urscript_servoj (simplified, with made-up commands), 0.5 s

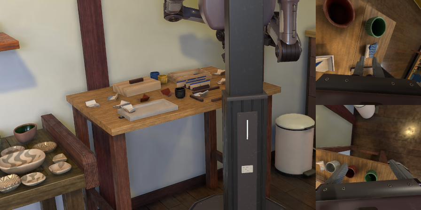R joints -12 -1 3 120 13 -93 34, 428 -259 131, 26 0 -97, -74 -64 -20, 110. L joints 64 5 -93 67 -71 8 97, 369 -95 78, -40 -30 -87, -68 -53 50, 20. Torso joints 841. Base. Camera -1786 396 653, 95 -3 -32, -5 -100 -6
right: servoj([-0.2153, -0.0193, 0.0579, 2.0960, 0.2258, -1.6201, 0.5873])
right: rq_move(0)
left: servoj([1.1120, 0.0822, -1.6183, 1.1660, -1.2373, 0.1325, 1.6960])
left: rq_move(209)
set_torso([0.841])
set_base([0.000, 0.000, 0.0000])

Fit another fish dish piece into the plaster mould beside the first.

right: servoj([-0.2145, -0.0202, 0.0587, 2.0969, 0.2256, -1.6222, 0.5865])
left: servoj([1.1271, -0.0613, -1.7018, 0.9415, -1.2336, 0.2254, 1.5414])
set_base([0.000, 0.000, -0.0002])
